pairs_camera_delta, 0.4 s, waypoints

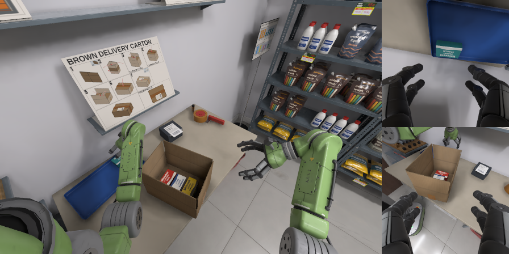R 208 134 613, -77 32 55, 15 -74 65, 110, tips 18 -63 147, 18 63 147, -18 63 147, -18 -63 146. L -361 107 813, -53 36 77, -49 61 -62, 88, tips 18 52 147, 18 -52 146, -18 -52 147, -18 52 147. Base. Camera 785, 0 -73 -68

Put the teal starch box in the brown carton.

R: position x=-1 y=+0 z=+0 grip=-1 thumb thumb_x=+0 thumb_y=+0 thumb_z=-1 index index_x=+0 index_y=+0 index_z=+0 middle middle_x=+0 middle_y=+0 middle_z=-1 ring ring_x=+0 ring_y=+1 ring_z=+0 | L: position x=-31 y=+33 z=+35 rotation rx=-0.2 ry=+3.3 rz=+4.8 grip=+1 thumb thumb_x=+0 thumb_y=+1 thumb_z=+0 index index_x=+0 index_y=+0 index_z=+1 middle middle_x=+0 middle_y=+0 middle_z=+0 ring ring_x=+0 ring_y=+1 ring_z=+0 | base forward=+0 left=+0 turn_left=+0.0
